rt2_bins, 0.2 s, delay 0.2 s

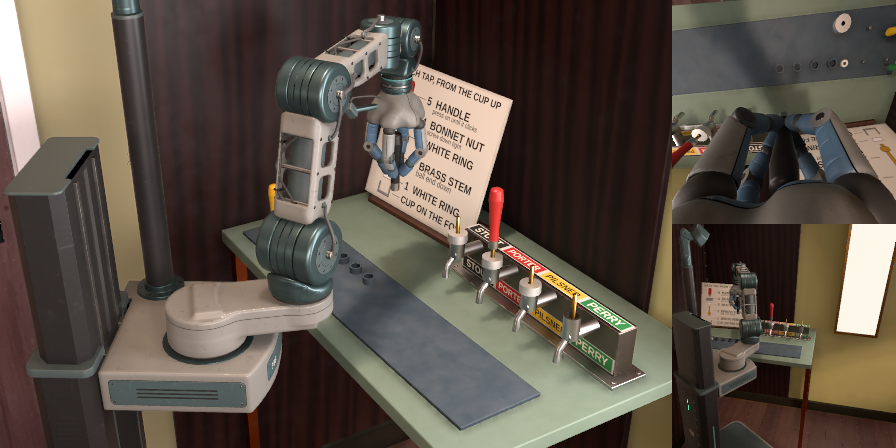R 381 343 245, -1 0 -100, 28 96 0, 11, tips 0 -14 156, 15 0 157, 0 16 156, -15 0 156. Base. Camera 382 -1356 1011, -6 88 -46, 100 6 -2

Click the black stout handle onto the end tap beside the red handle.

0 159 114 126 128 128 128 255 128 128 128 128 128 128 128 128 128 128 128 128 128 128 128
